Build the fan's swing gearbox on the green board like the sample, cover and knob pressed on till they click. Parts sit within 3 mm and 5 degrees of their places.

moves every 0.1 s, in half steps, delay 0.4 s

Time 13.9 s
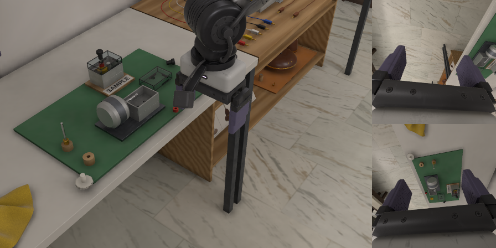C542 R398618437500600500421500562094e377572516 L509628400500600500422500562094e571538432

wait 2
L505500498500498500500
L515498495498496499500
L525498490498494499500
L532498488498490499500
L540498485498488499500e529502515
L549500484498486499500e532506516
L555500484498484499500e541508521
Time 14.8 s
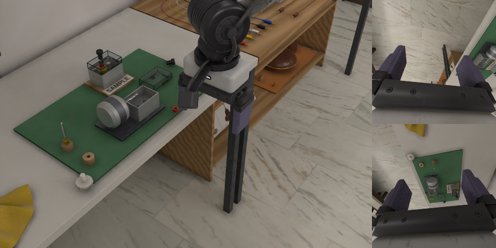C542 R398618437500600500421500562094e377572516 L512628399500600499421501561094e572538432

L561504486497482501500e543516522
L564510489497480501500e548520526
L566516494498478499500e548530526
L565522498500478500500e549536529
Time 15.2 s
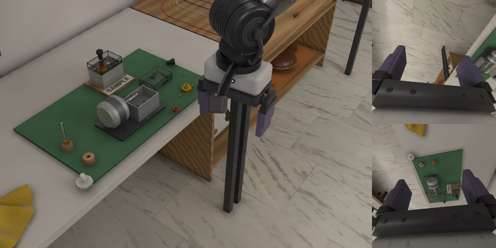C542 R398618437500600500421500562094e377572516 L521628396501600498415502553094e578540435

L561530503503478503500e545542527
L557540508505480504500e542550526
L546548513505480504500e541560528
L534556519507482505500e535570526
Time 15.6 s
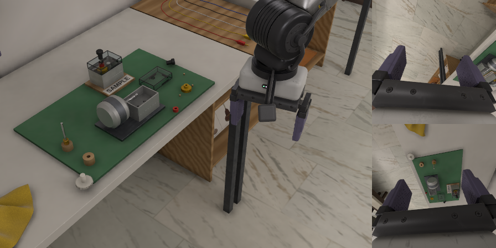C542 R398618437500600500421500562094e377572516 L534630394501600497408502539094e588544441

L519562524509484505500e525572520
L503568527511486506500e517578519
L485574529511488506500
L467576533511492506500e494584504
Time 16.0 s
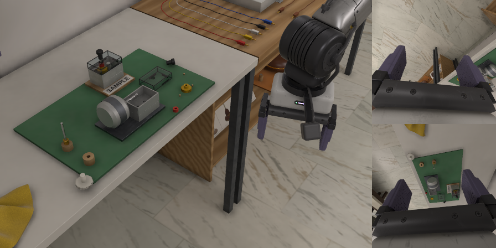C542 R398618437500600500421500562094e377572516 L545639396498600500403498525094e598555447

L447572534512496509500e476562489
L430570528512500509500e464568482
L413570534512504507500e457584484
L404556535509506505500e449574481
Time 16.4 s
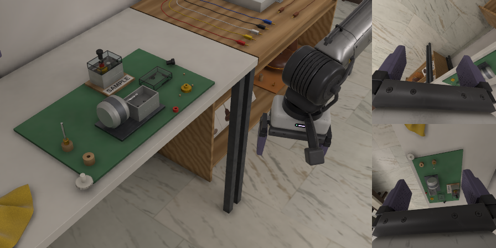C542 R399618437500600500421500562094e377573516 L545654402493599508401491515094e602575452

L395548530507510505500e440568478
L388536527505514504500e431560473
L381528527503516503500e426552471
L381518527499518502500e419540466
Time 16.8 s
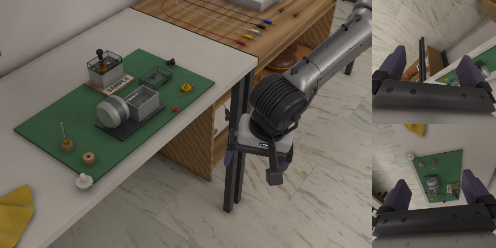C542 R398618438500600500421500562094e377572516 L529668409488598516402485515094e595590449

L385508524497520501500e413528464
L388498521496520499500e414520466
L393492518492520497500e414512468
L400488517491520497500e415504471
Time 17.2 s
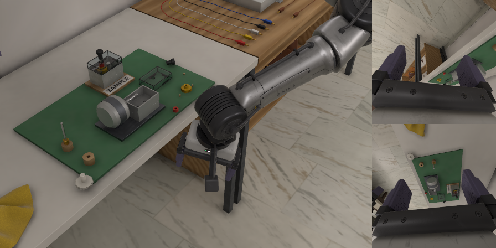C542 R398618438500600500421500562094e377572516 L505676415487597521405482524094e581604443

L409484516491520497500e420496473
L417482512488518498500e424490474
L426480511488518498500e431488479
L435478508489516496500e437484481
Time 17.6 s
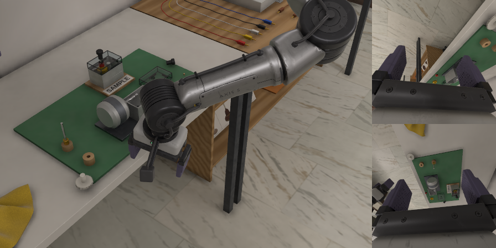C542 R398618437500600500421500562094e377572516 L481675419492598518409485539094e562608436

L445478505489514496500e442482483
L452480504488512498500e452482487
L460482504490510498500e459484491
L469486503492508497500e467482492
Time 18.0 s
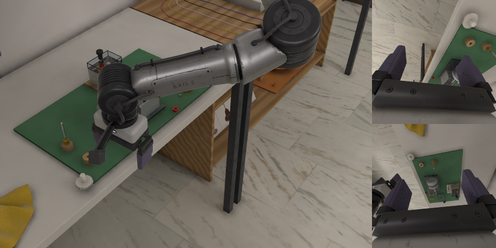C542 R398618437500600500421500562094e377572516 L464671422496599511415491552094e546607431

L478488502492506497500
L485490501494504498500
L491496501
hold
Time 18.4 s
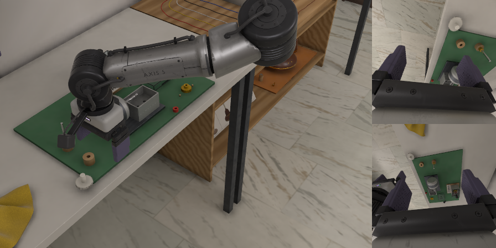C542 R398618437500600500421500562094e377572516 L454667422499600503420497560094e535603428

hold
hold
L488518504500500500460
L472540511500500500460
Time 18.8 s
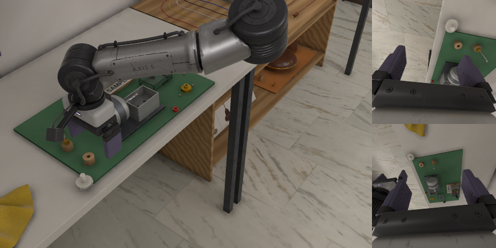C542 R398618437500600500421500562094e377572516 L451666423500600500421500562094e531601427

L454562520500500500460
L450574520
L457576518499500502460
L470570512499500502460e458530523
L485556505500500500461
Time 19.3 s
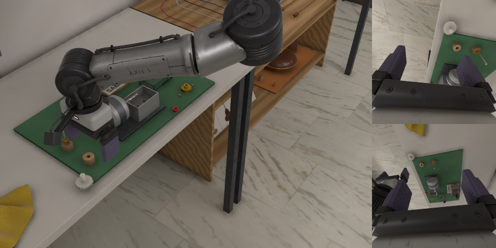C542 R398618437500600500421500562094e377572516 L449670423500600500421500562094e527604428

L493540502
L498522499
hold
L500500500
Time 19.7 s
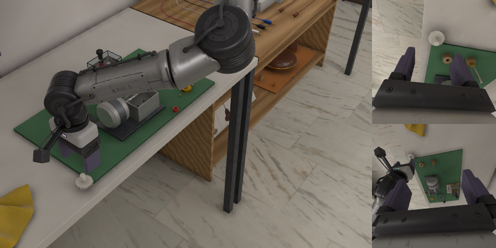C542 R398618438500600500421500562094e377572516 L440686427500600500421500562060e516612434

hold
hold
hold
L500514500
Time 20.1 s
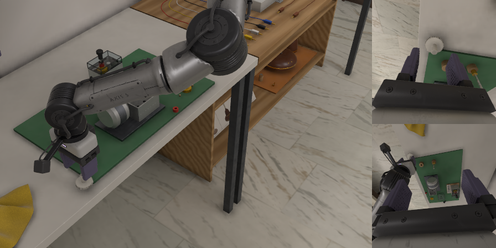C542 R398618438500600500421500562094e377572516 L439691427500600501421500562046e514614436

L500526500
L499530502
L500526500
L501516498
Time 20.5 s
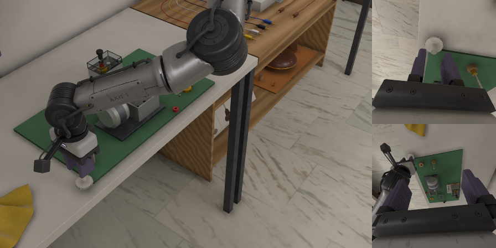C542 R398618437500600500421500562094e377572516 L439691427500600500421500562030e514614436

hold
hold
L500500500499500502470
hold
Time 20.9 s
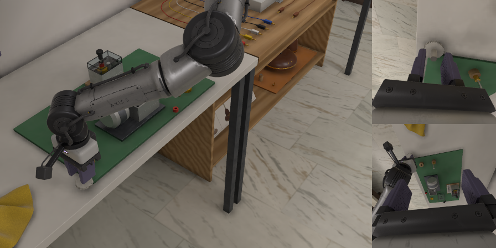C542 R398618438500600500421500562094e377572516 L439697428500600501421500562030e512617438

hold
hold
hold
hold
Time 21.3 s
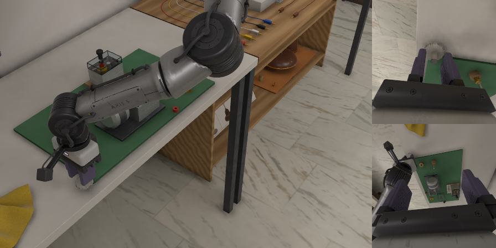C542 R398618437500600500421500562094e377572516 L439698427499600500421499562029e512617438

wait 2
L500476500
L501452503
L507444511
L514450531
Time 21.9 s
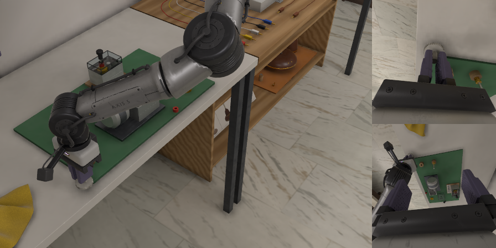C542 R398618437500600500421500562094e377572516 L439698427499600500421499562010e513617438

L527460559502500501500e540484485
L537470580501500503500
L543474591501500503500
L546476596501500503500
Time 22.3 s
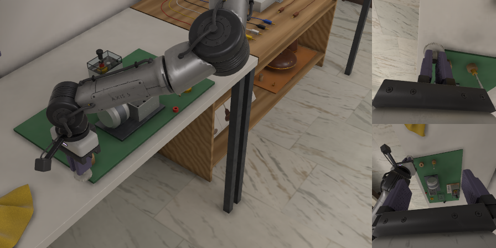C542 R398618437500600500421500562094e377572516 L439690428499600500421499562010e516614435

L546476596501500503500
L546476596503500503500e533506502
L546476596
L546474596501500503500
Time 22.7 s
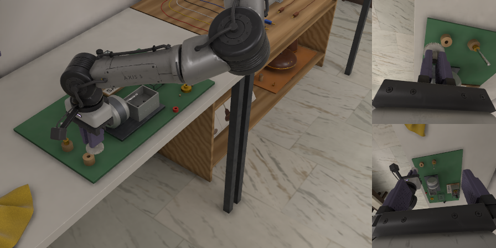C542 R398618437500600500421500562094e377572516 L447682444497600500421498562010e525613433

L546474596501500503500
L544476595501502503500
L543476592501502503500e505520515
L540480587501500503500e502524518
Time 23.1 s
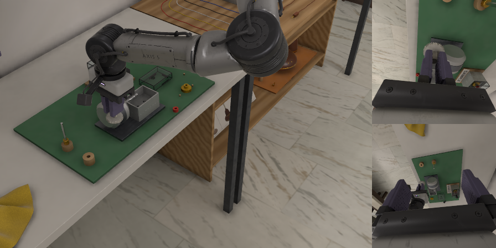C542 R398618437500600500421500562094e377572516 L456677464495600501421496562010e533614434

L532496569501500503500e503526520
L523520549e503526520
L512546526502500501500e508524520
L505564510e510522519
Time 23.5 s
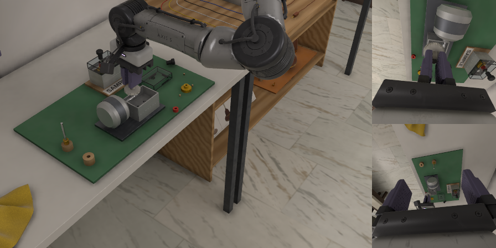C542 R398618437500600500421500562094e377572516 L466671484492600501422493562010e536619437

L502560501e508516514
L500544500
L499522497
hold
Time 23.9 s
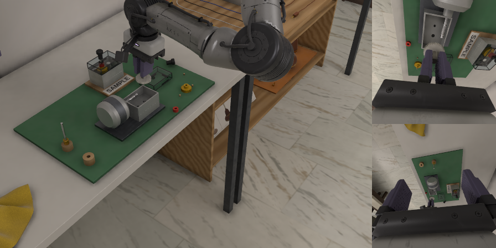C542 R398618437500600500421500562094e377572516 L471675496491600502422492562010e537624441

hold
hold
L500500500
L500506500
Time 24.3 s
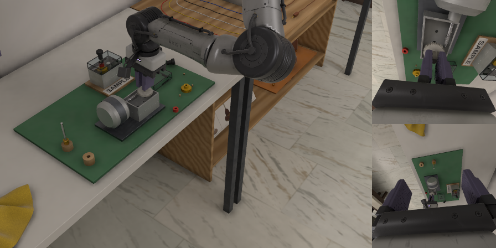C542 R398618438500600500421500562094e377572516 L471684496491600503422492562010e538627443

L499510502
L497512501
L497510501
L498510499
L498510499
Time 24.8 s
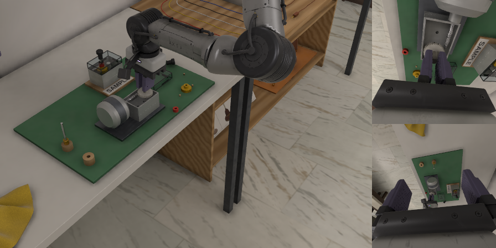C542 R398618437500600500421500562094e377572516 L471685496491600502422492562010e538627444

L499510502
L499508502
L497508501499500497500
L497506501496500492500
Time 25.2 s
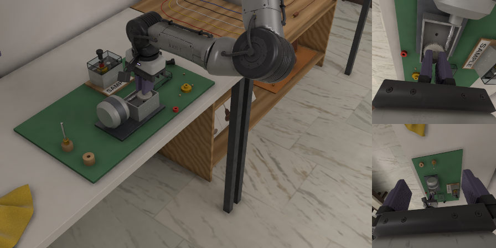C542 R398618437500600500421500562094e377572516 L471687496491600502422492562010e538628444

L496504500496500488500
L496504500498500489500
L498504499498500493500
L500508500
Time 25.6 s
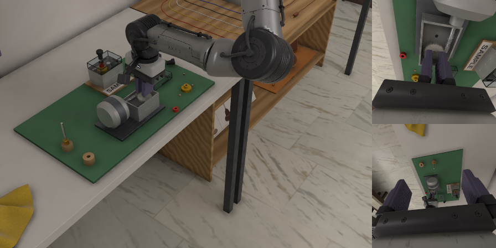C542 R398618437500600500421500562094e377572516 L470689496493600502422493562010e537629445

L500510500
L500510500500500500510
L500508500500500500506
hold
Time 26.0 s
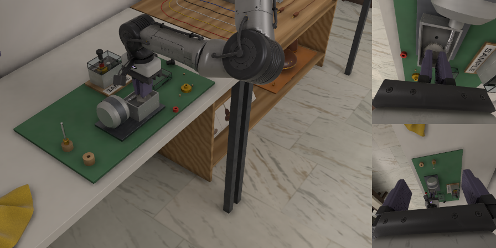C542 R398618437500600500421500562094e377572516 L470690496499600500421500562010e533630446

hold
hold
hold
hold
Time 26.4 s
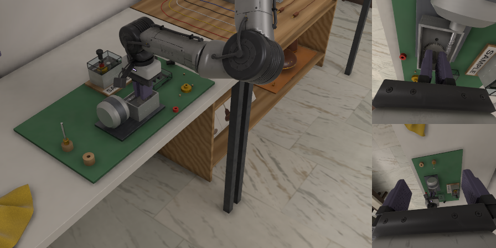C542 R398618437500600500421500562094e377572516 L470692496499600500422500562010e533630447

hold
hold
hold
L500476500
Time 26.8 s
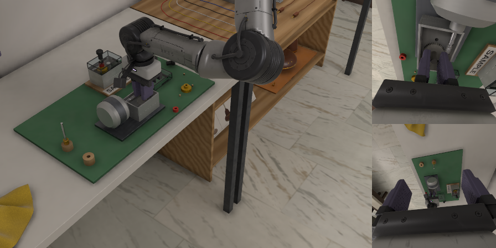C542 R398618437500600500421500562094e377572516 L470692496499600500422500562016e533631447

L500454500501500498508e493484485
L496442494
L487444489
L467462475
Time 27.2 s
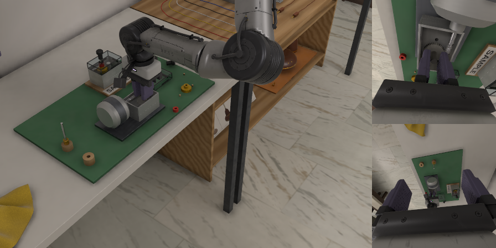C542 R398618437500600500421500562094e377572516 L470692496499600500421500562016e533631447

L449482460
L431494445
L421498437e452478487
L417500435e447476487
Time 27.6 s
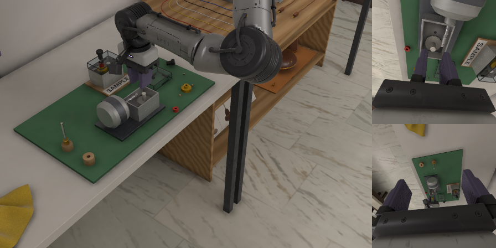C542 R398618437500600500421500562094e377572516 L468680495500600500422500562024e531627443

L418500434
L418500434
L419500436
L419498436
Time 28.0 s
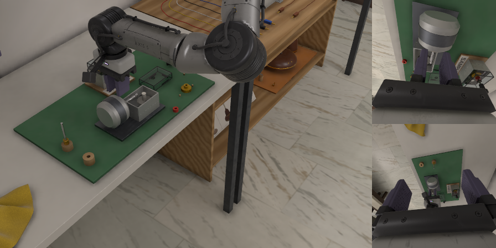C542 R398618438500600500421500562094e377572516 L453679483500600500422500562024e523623441

L424500440
L439500450e452482504
L456502464
L478510479
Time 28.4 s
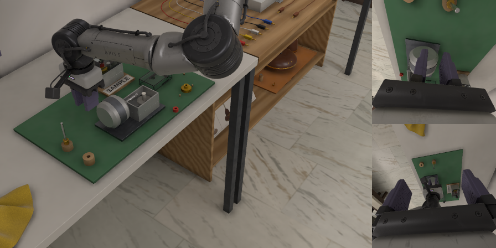C542 R398618437500600500421500562094e377572516 L435679469500600500422500562024e512619440

L492516493
L498514499
hold
hold
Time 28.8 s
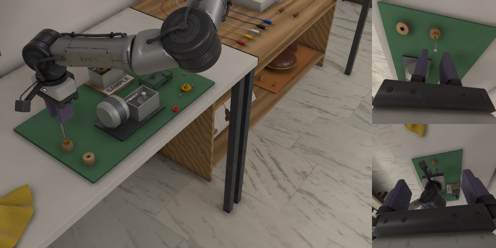C542 R398618437500600500421500562094e377572516 L423679459500600500422500562024e502616441

hold
L502516501
L502530501
L501536503
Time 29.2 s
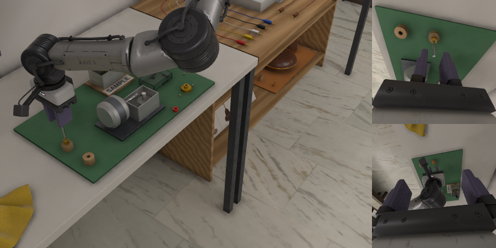C542 R398618437500600500421500562094e377572516 L423682458500600500422500562024e501617442

L499530502
L500518500
hold
hold
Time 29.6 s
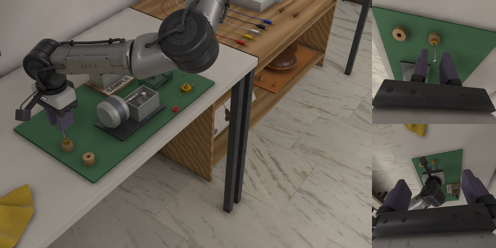C542 R398618437500600500421500562094e377572516 L423686459500600500421500562024e501618443

L500500500500500500476
hold
hold
hold
hold
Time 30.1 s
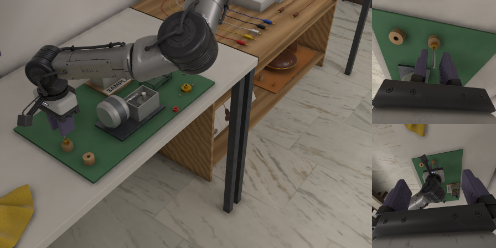C542 R398618437500600500421500562094e377572516 L423689459500600500422500562024e500620445

hold
hold
hold
hold
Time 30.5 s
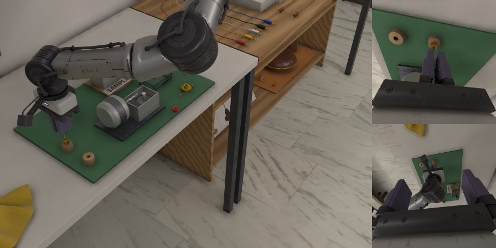C542 R398618437500600500421500562094e377572516 L423689459500600500422500562005e500620445

hold
L500480500
L500456500
L499432497
L502418501e503464474
L512414509e511462470
L527422520
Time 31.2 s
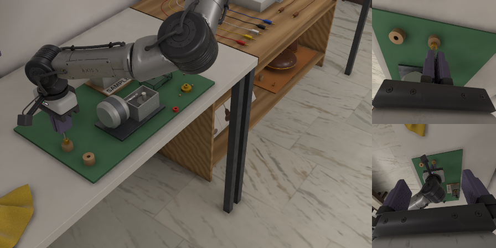C542 R398618438500600500421500562094e377572516 L423687459500600500422500562005e500620444

L552446538
L574472555
L585488563
L588494567
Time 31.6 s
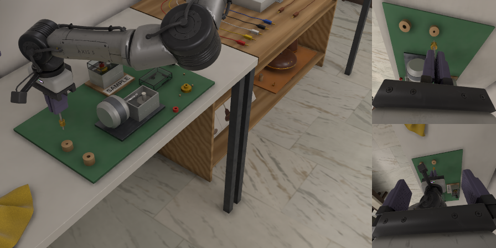C542 R398618437500600500421500562094e377572516 L424671459500600500422500562005e502613439

L588498568e550514497
L590498569
L587498566
L582502562
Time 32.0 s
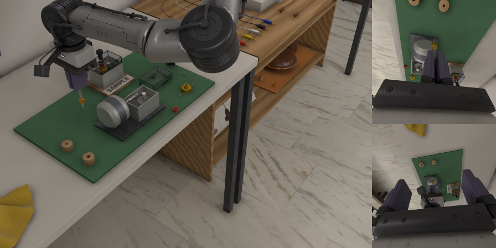C542 R398618437500600500421500562094e377572516 L438663470500600500422500562005e512613435

L562522546
L540542530
L519560513
L505568504e512518515
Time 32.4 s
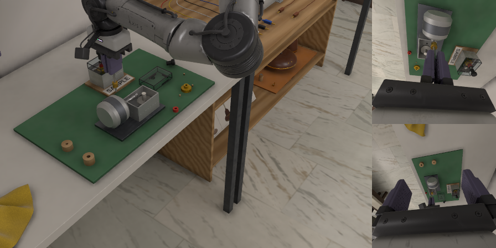C542 R398618437500600500421500562094e377572516 L456662484500600500422500562005e522616436

L501558503
L500542500
L500522500
hold
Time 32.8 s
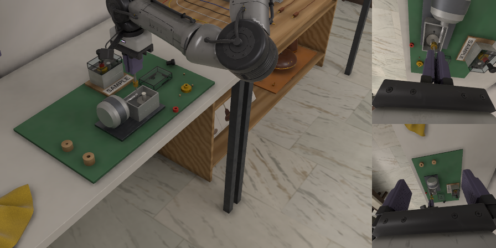C542 R398618437500600500421500562094e377572516 L466670491500600500421500562005e529622439

L498500499
hold
hold
L500502500
